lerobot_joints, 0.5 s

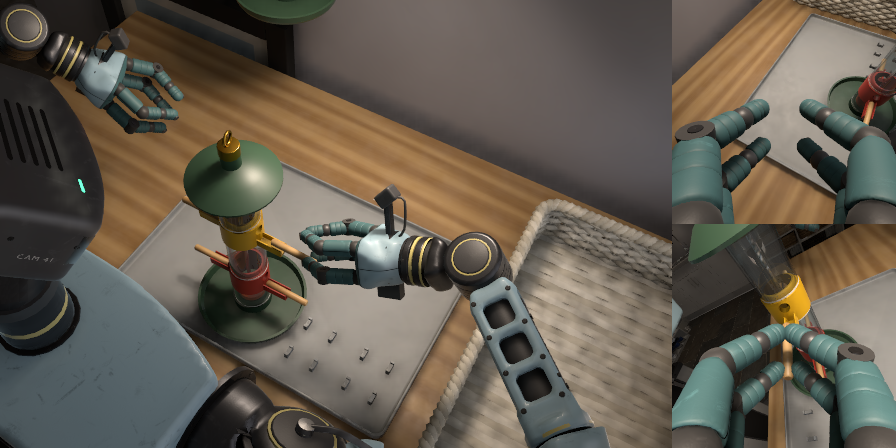R joints 55 70 -64 122 140 -54 44, 360 -70 230, -16 92 -36, 90 -1 -44, 0, tips 18 -6 131, 19 7 130, -19 14 132, -19 -7 132. L joints 18 102 -27 120 142 -40 28, 451 260 222, 39 -69 -61, -87 -50 0, 23, tips 19 20 131, 19 -19 131, -19 -19 131, -19 19 131. Torso joints 687. Base. Camera -49 -355 970, 50 31 -81, 54 -84 1
{"right_j1.pos": 55.0, "right_j2.pos": 70.0, "right_j3.pos": -64.0, "right_j4.pos": 121.8, "right_j5.pos": 140.2, "right_j6.pos": -53.7, "right_j7.pos": 43.9, "right_grip.pos": 0, "right_thumb_x.pos": 18.4, "right_thumb_y.pos": -5.6, "right_thumb_z.pos": 130.7, "right_index_x.pos": 18.6, "right_index_y.pos": 7.5, "right_index_z.pos": 130.4, "right_middle_x.pos": -18.6, "right_middle_y.pos": 13.9, "right_middle_z.pos": 132.2, "right_ring_x.pos": -18.6, "right_ring_y.pos": -7.0, "right_ring_z.pos": 131.6, "left_j1.pos": 18.1, "left_j2.pos": 101.9, "left_j3.pos": -27.3, "left_j4.pos": 119.5, "left_j5.pos": 141.5, "left_j6.pos": -40.4, "left_j7.pos": 27.9, "left_grip.pos": 20, "left_thumb_x.pos": 18.9, "left_thumb_y.pos": 19.6, "left_thumb_z.pos": 131.2, "left_index_x.pos": 18.6, "left_index_y.pos": -19.3, "left_index_z.pos": 131.2, "left_middle_x.pos": -18.6, "left_middle_y.pos": -19.4, "left_middle_z.pos": 131.3, "left_ring_x.pos": -18.6, "left_ring_y.pos": 19.4, "left_ring_z.pos": 131.0, "t1.pos": 686.7, "forward.pos": 0.0, "left.pos": 0.0, "turn_left.pos": 0.0}

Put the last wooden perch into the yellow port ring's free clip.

{"right_j1.pos": 55.9, "right_j2.pos": 65.5, "right_j3.pos": -66.9, "right_j4.pos": 120.2, "right_j5.pos": 137.4, "right_j6.pos": -52.0, "right_j7.pos": 44.6, "right_grip.pos": 0, "right_thumb_x.pos": 18.4, "right_thumb_y.pos": -3.2, "right_thumb_z.pos": 130.0, "right_index_x.pos": 18.6, "right_index_y.pos": 4.0, "right_index_z.pos": 128.9, "right_middle_x.pos": -18.6, "right_middle_y.pos": 4.7, "right_middle_z.pos": 129.3, "right_ring_x.pos": -18.6, "right_ring_y.pos": -0.1, "right_ring_z.pos": 128.6, "left_j1.pos": 18.2, "left_j2.pos": 102.0, "left_j3.pos": -27.5, "left_j4.pos": 119.5, "left_j5.pos": 141.7, "left_j6.pos": -40.4, "left_j7.pos": 27.7, "left_grip.pos": 20, "left_thumb_x.pos": 19.0, "left_thumb_y.pos": 19.6, "left_thumb_z.pos": 131.2, "left_index_x.pos": 18.6, "left_index_y.pos": -19.4, "left_index_z.pos": 131.1, "left_middle_x.pos": -18.6, "left_middle_y.pos": -19.1, "left_middle_z.pos": 131.3, "left_ring_x.pos": -18.6, "left_ring_y.pos": 19.5, "left_ring_z.pos": 131.1, "t1.pos": 686.4, "forward.pos": 0.0, "left.pos": 0.1, "turn_left.pos": 0.0}
